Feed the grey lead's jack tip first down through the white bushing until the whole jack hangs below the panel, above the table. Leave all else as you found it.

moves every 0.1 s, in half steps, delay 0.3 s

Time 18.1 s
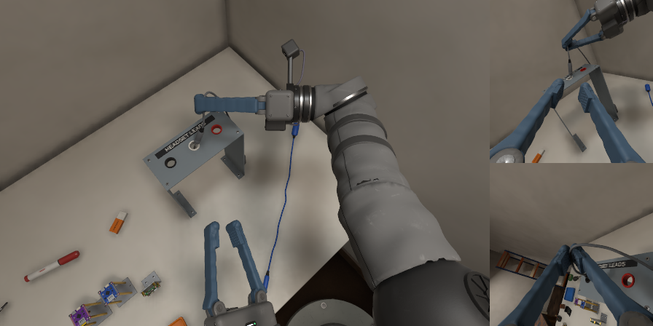C567 R479607324401511508513576564000e541567243 L492619273478503598581556516024e489636129

R477488475540488496500
R473490471532490497500
R471490471520494497500
R475492477
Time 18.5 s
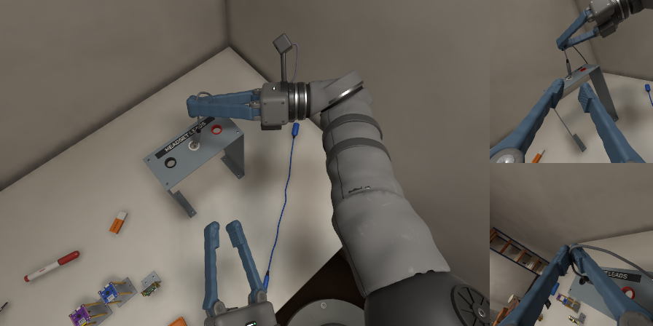C567 R476606322401512503510557581000e540569241 L492619273478503598581556516024e489636129

R483494485
R492496490502500500500
R498500496
hold
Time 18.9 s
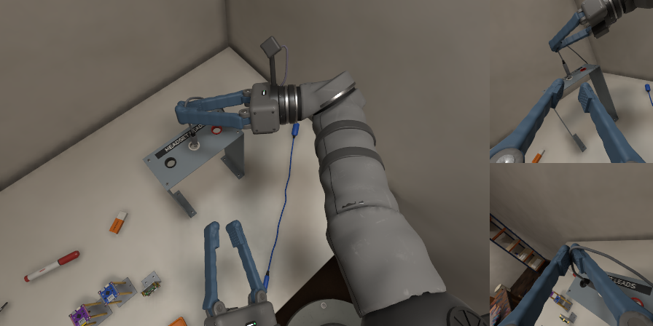C567 R472604318401514501507548588000e539570238 L492619273478503598581556516024e489636129

hold
R500500500
hold
hold
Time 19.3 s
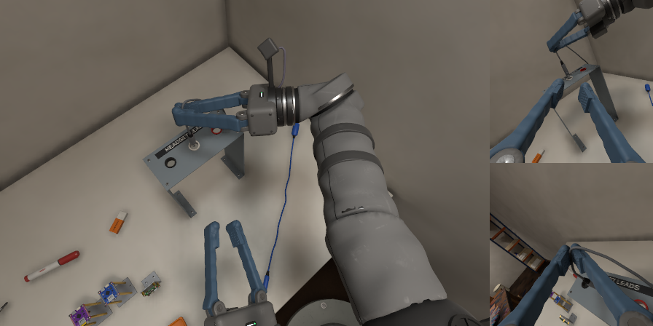C567 R471604317401514501508547588000e538570236 L492619273479503598581556516024e489636129

hold
hold
hold
hold
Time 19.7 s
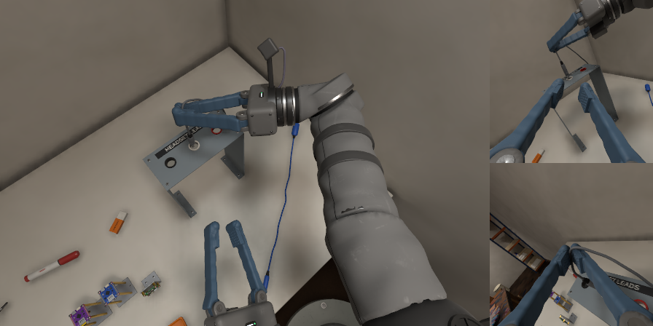C567 R471604317401514501508547588000e538570236 L492619273478503598581556516024e489636129

hold
hold
hold
hold
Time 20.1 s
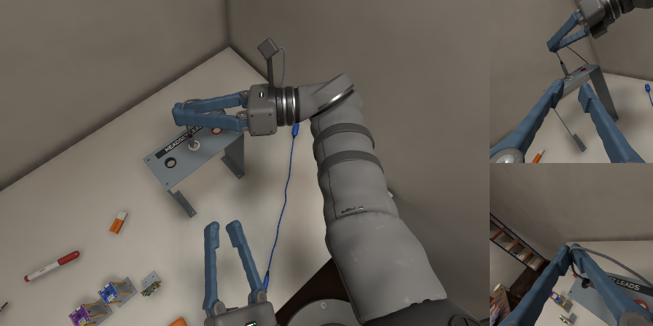C567 R471604317401514501508547588000e538570236 L492619273478503598581556516024e489636129

hold
hold
hold
hold
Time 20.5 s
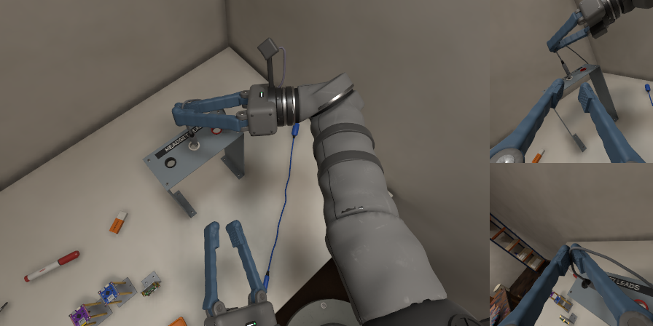C567 R471604317401514501508547588000e538570236 L492619273478503598581556516024e489636129

hold
hold
hold
hold
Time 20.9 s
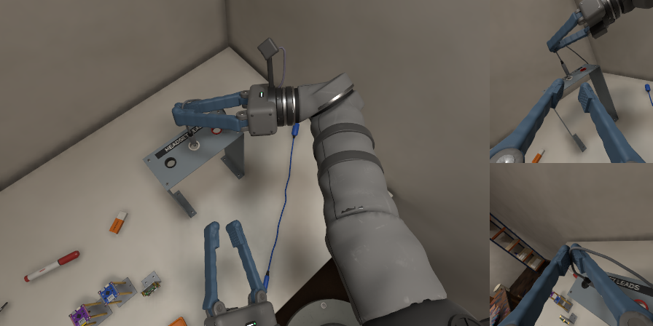C567 R471604317401514501508547588000e538570236 L492619273478503598581556516024e489636129

hold
hold
hold
hold
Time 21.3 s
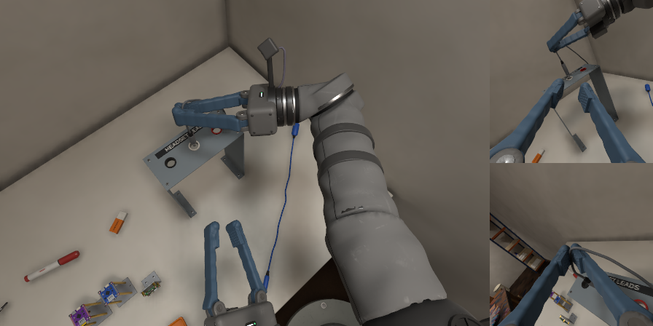C567 R471604317401514501508547588000e538570236 L492619273478503598581556516024e489636129

hold
hold
hold
hold
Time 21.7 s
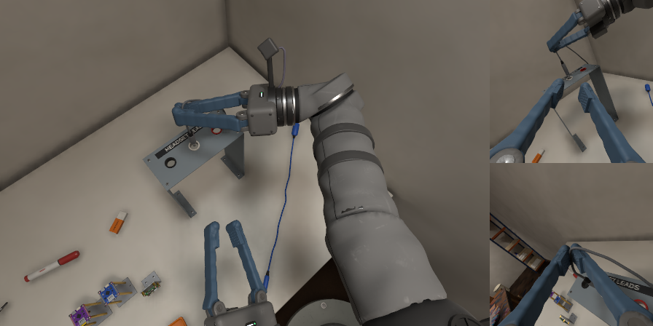C567 R471604317401514501508547588000e538570236 L492619273478503598581556516024e489636129

hold
hold
hold
hold
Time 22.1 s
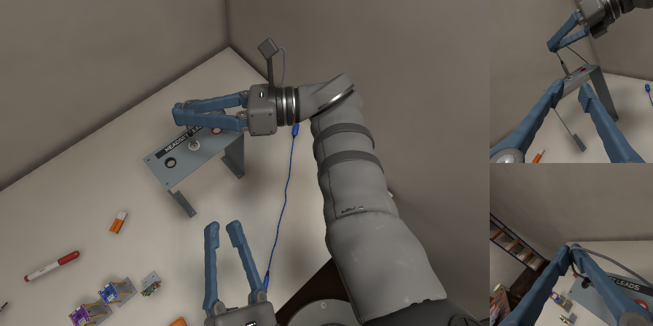C567 R471604317401514501508547588000e538570236 L492619273478503598581556516024e489636129

hold
hold
hold
hold
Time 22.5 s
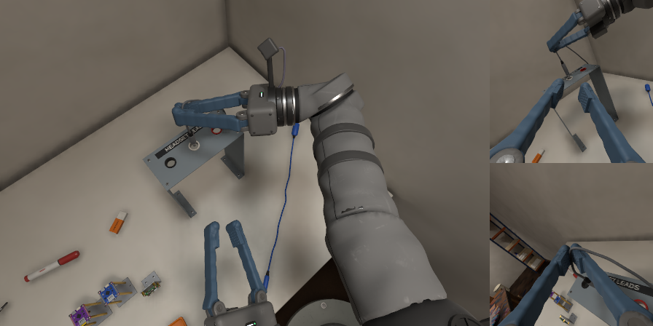C567 R471604317401514501508547588000e538570236 L492619273478503598581556516024e489636129

hold
hold
hold
hold
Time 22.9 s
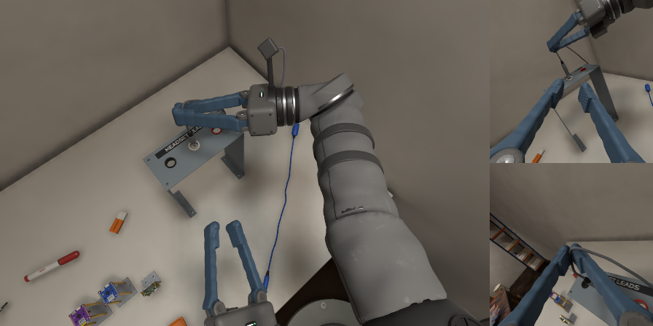C567 R471604317401514501508547588000e538570236 L492619273478503598581556516024e489636129

hold
hold
hold
hold
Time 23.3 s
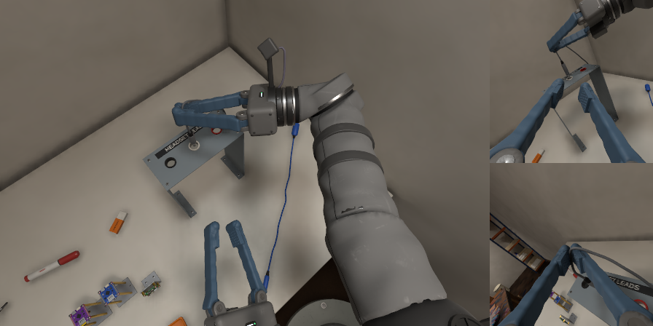C567 R471604317401514501508547588000e538570236 L492619273478503598581556516024e489636129

hold
hold
hold
hold
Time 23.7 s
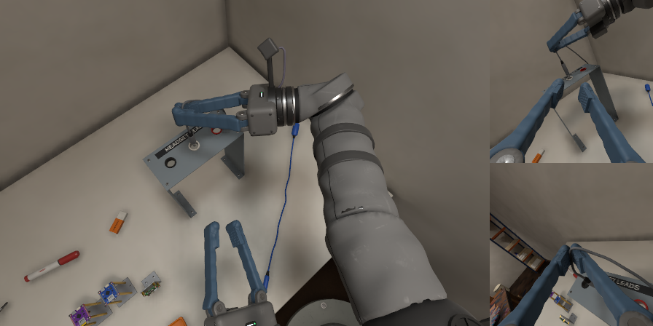C567 R471604317401514501508547588000e538570236 L492619273478503598581556516024e489636129

hold
hold
hold
hold
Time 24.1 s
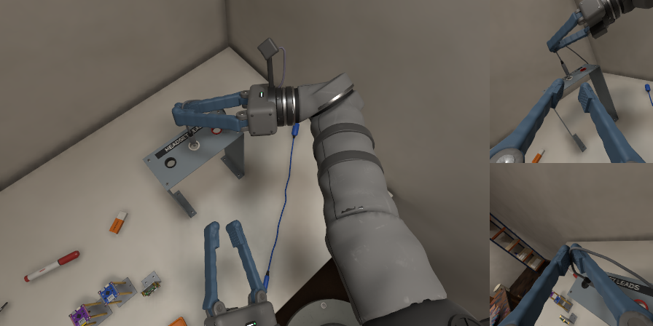C567 R471604317401514501508547588000e538570236 L492619273478503598581556516024e489636129

hold
hold
hold
hold
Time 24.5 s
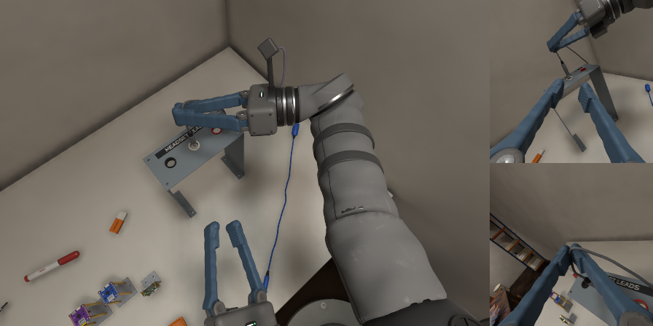C567 R471604317401514501508547588000e538570236 L492619273478503598581556516024e489636129

hold
hold
hold
hold
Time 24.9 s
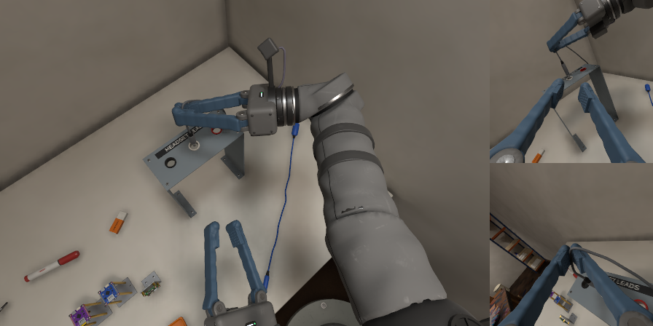C567 R471604317401514501508547588000e538570236 L492619273478503598581556516024e489636129

hold
hold
hold
hold
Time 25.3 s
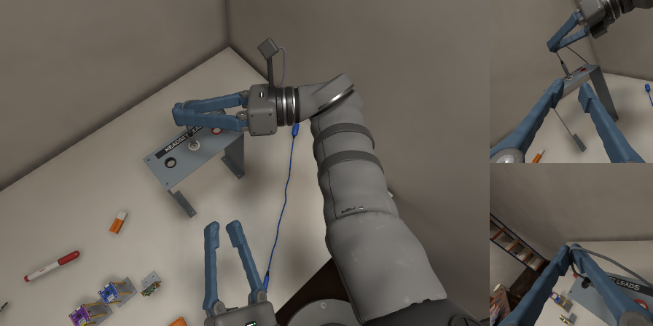C567 R471604317401514501508547588000e538570236 L492619273478503598581556516024e489636129

hold
hold
hold
hold
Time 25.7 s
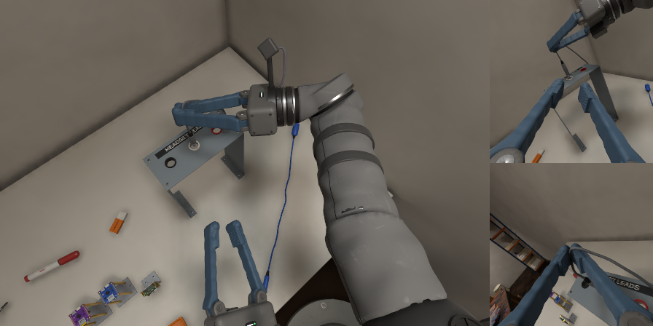C567 R471604317401514501508547588000e538570236 L492619273478503598581556516024e489636129

hold
hold
hold
hold
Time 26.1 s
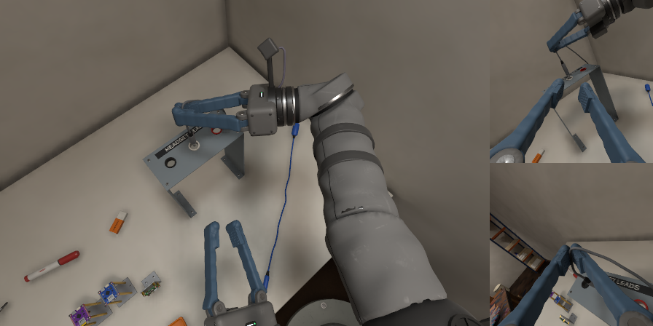C567 R471604317401514501508547588000e538570236 L492619273478503598581556516024e489636129

hold
hold
hold
hold
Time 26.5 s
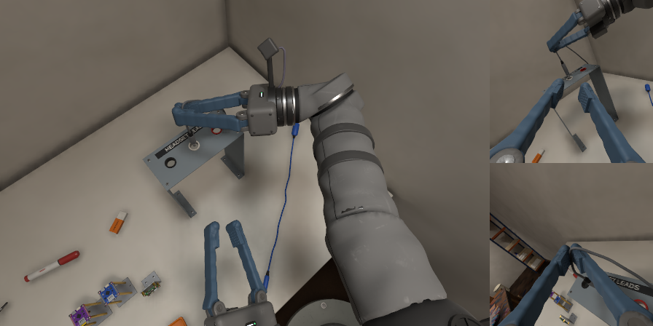C567 R471604317401514501508547588000e538570236 L492619273478503598581556516024e489636129

hold
hold
hold
hold
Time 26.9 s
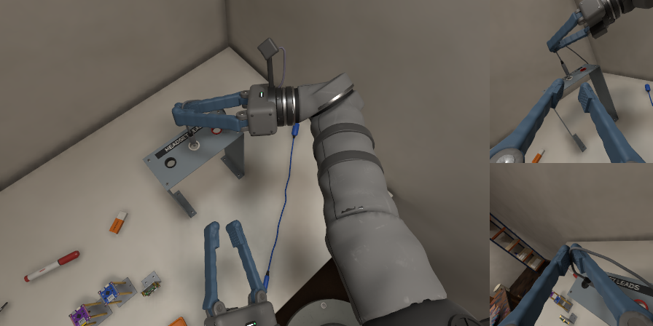C567 R471604317401514501508547588000e538570236 L492619273478503598581556516024e489636129

hold
hold
hold
hold
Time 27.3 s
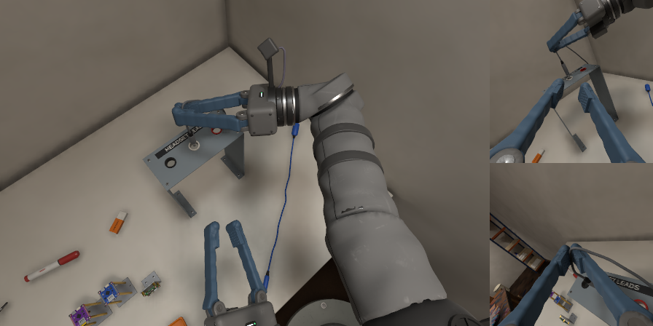C567 R471604317401514501508547588000e538570236 L492619273478503598581556516024e489636129

hold
hold
hold
hold
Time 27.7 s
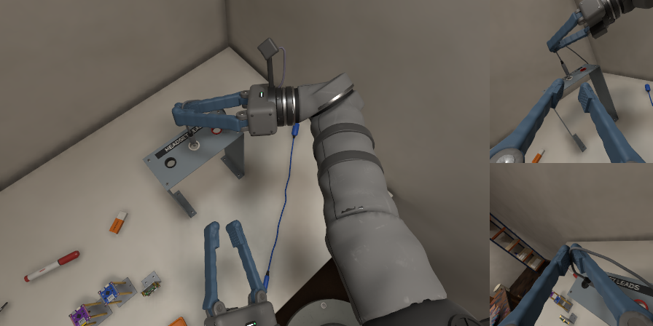C567 R471604317401514501508547588000e538570236 L492619273478503598581556516024e489636129

hold
hold
hold
hold
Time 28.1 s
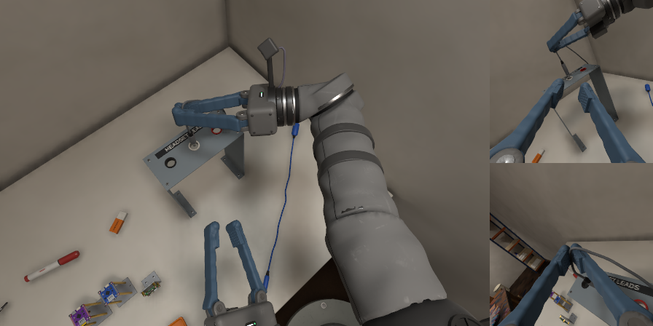C567 R471604317401514501508547588000e538570236 L492619273478503598581556516024e489636129

hold
hold
hold
hold
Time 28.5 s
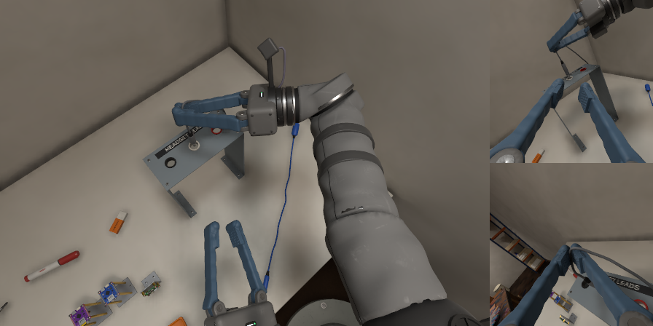C567 R471604317401514501508547588000e538570236 L492619273478503598581556516024e489636129

hold
hold
hold
hold
